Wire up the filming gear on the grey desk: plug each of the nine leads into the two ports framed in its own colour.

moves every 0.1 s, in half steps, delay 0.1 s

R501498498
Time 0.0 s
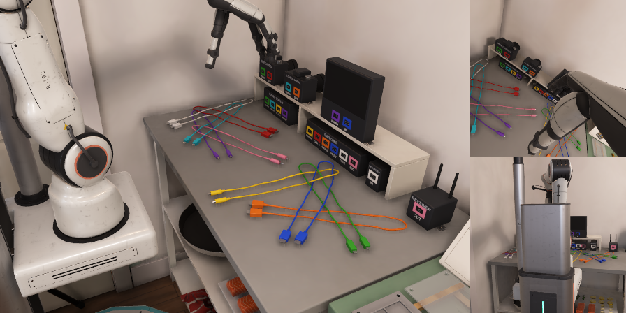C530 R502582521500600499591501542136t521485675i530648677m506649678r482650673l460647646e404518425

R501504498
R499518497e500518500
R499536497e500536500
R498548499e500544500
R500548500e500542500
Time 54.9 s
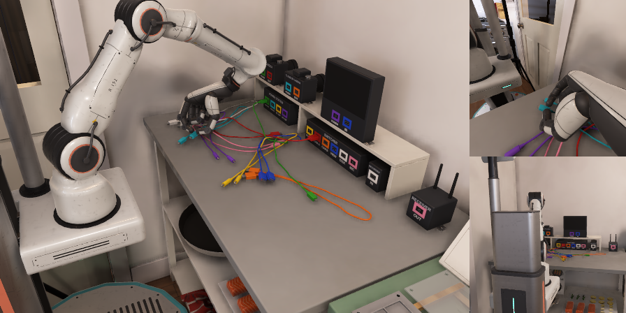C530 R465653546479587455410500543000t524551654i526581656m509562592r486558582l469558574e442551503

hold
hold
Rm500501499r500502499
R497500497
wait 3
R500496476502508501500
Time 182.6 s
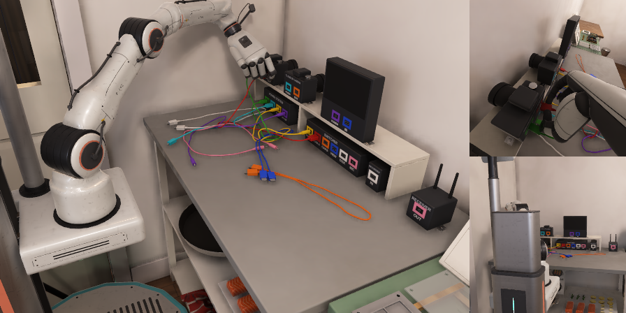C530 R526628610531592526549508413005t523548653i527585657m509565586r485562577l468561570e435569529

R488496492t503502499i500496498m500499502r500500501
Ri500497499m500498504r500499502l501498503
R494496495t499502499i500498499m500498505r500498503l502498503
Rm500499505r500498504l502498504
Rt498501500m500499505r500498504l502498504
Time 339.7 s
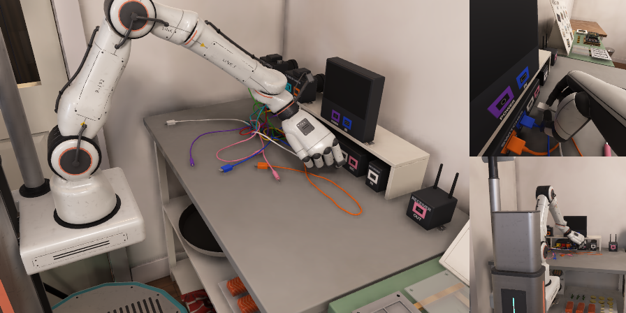C530 R568655504541587526545506411003t523549655i525582658m510565588r486561578l468560571e441543482

R501496503503502499500
R505494509504504495500
R507496510
R506498507
R507498503
R505498502
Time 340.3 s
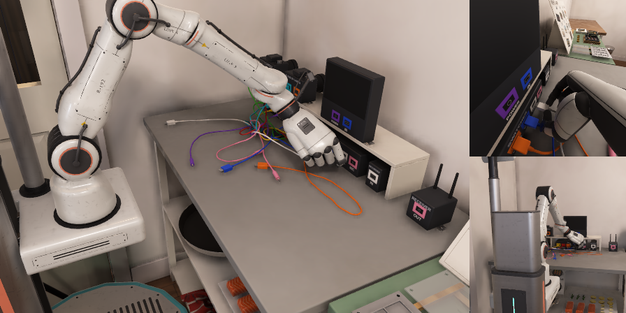C530 R569654506544586527544506410003t523549655i525582657m510565588r486561578l468560572e442544483

R506498501
R506498501
R506498501m500499501r500500501
R504498500501500498500t504519491i504481489
Rt505522489i505478487
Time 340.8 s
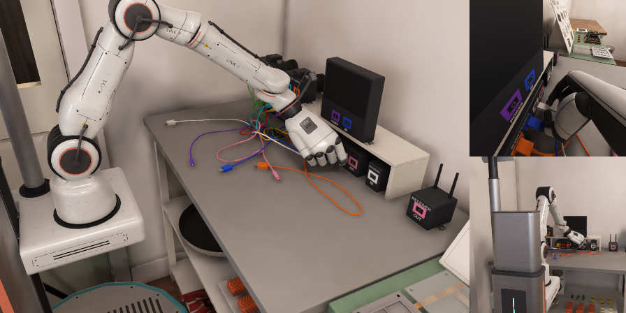C530 R571655506543586527543506410003t522549654i525582657m510565588r486561579l468560572e443545484

Rt505525487i505475484
Rt506529484i506472481
R504496502499500502500t507531482i507470479
R507494503498498505500
R509494504498496505500t507531483
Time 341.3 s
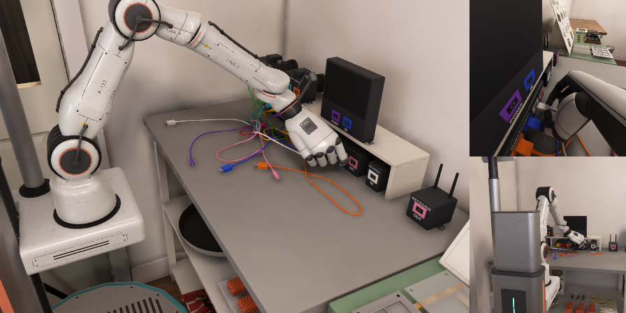C530 R571655506544586527543506410002t522549654i526582657m510564589r486561579l468560572e443545484

R511494505498496505500
R513494506498498505500
R514496508
hold
R509496509
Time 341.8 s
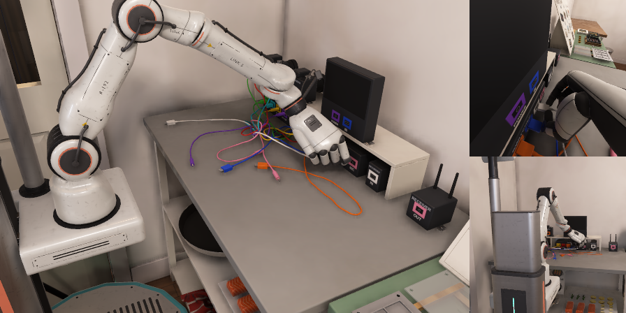C530 R572654506539589526544507410001t520550654i525582657m510564589r486561579l468560572e445546484

hold
hold
R505498504
R500498500
R500498500500498500500
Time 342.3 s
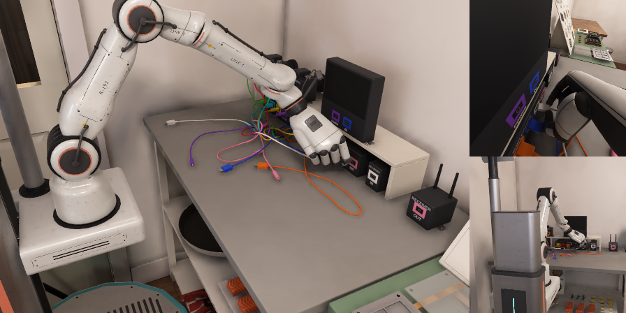C530 R572654506539588526544507410001t519550653i525582657m510564589r486561579l468560572e445546484

hold
hold
Rt504516493i503483491
Rt500501500i500499500
Rt500499500i500501500
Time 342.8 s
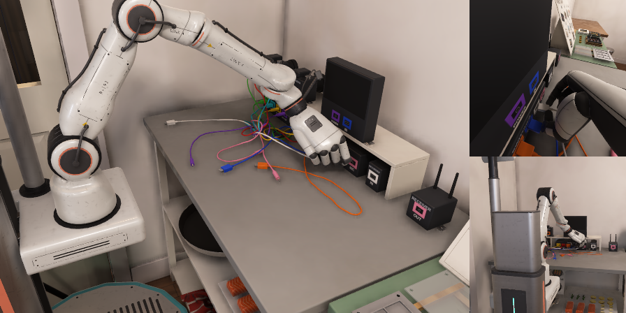C530 R572654506539588526545507411001t520550654i525582657m510564589r486561579l468560572e445545484

Rt501498500i500502500
Rt501498499i500502499
Rt501498500i500502500
Rt500496500i499503500
Rt500497500
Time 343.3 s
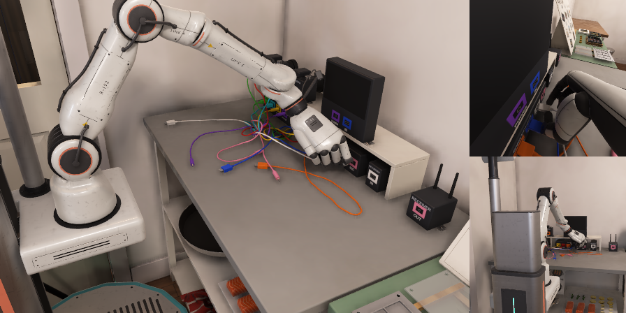C530 R573654506539588526545507411006t520546653i525585657m510564589r486561579l468560572e445546484

Rt500498500i500501500
hold
R496498498
R493498497
R490500493504500502500i500501499m500499502r500499501l500499501
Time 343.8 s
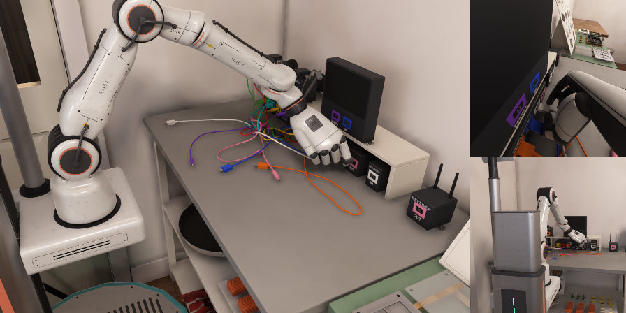C530 R572654506539588526545507411010t520544654i525587658m510564589r486561579l468560572e445546484

R486502492512502503500
R487502490516506503500t501501500i499502499m500499504r500499502l500499502
R488502492516506503500t503502501i500501500m500499508r500499502l501499502
R492504494512504503500t504502501m499500509r500498509l502498507
Rm499500509r500500506l501499504
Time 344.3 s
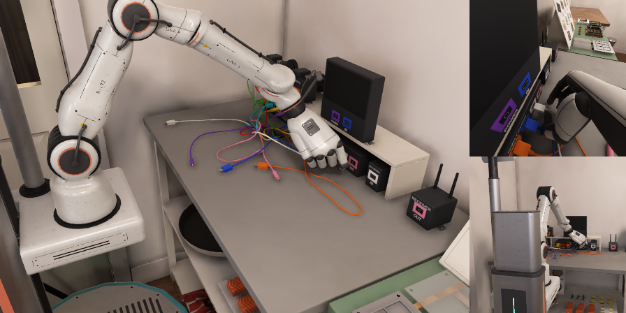C530 R570655505538586534542517411009t521544654i525588657m510562594r486560581l468558574e443544481

Rm499500507r500499504
Rt501500500m500500503r500500503l501498504
Rm500500502
Rt502501500i500498500m500500502r500499506l501499506
R496494505t501505500i500494500
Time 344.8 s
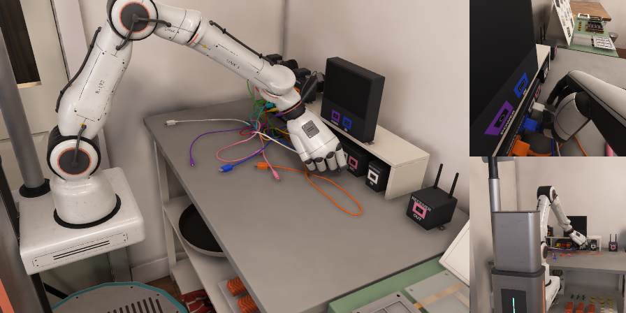C530 R569655505537586535541519411008t523545655i525589657m509562603r486558590l470555581e443544481

R492490512
R492490512i501494499
R496494505t500502500i501494499
Rt500502500i501494500
R501500498t500503500i500495500
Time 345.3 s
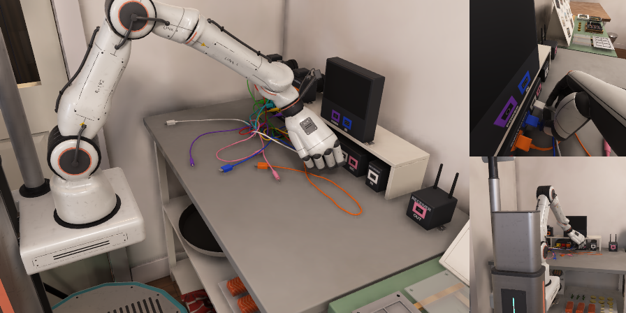C530 R568654507538586535541519411000t524550655i526582657m509562605r486557594l470556585e442543481

R503500499t500500499i500499499
R503500499t502513493i503487492m500500498r499500497l500500498
R504498500t504523488i505478486m500500495r500500496l501500496
R505498502t504522489r500500496
R508498506m500500495r500500496l501501496
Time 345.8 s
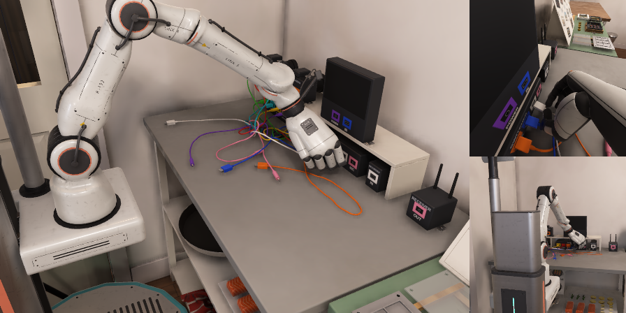C530 R569655506537586535540519411000t523552654i527579657m509562603r486557592l470556583e442544481

R510498507t505522489i505478486m500500496r500500496l501501496
R514498508i505477486m500500496r500500496
R516498509t506523488m500500496r500501496l500501497
R513498510t507524487i505476485m500500496r499501497l500501497
Rt508525486i505476485m500501496r499501497
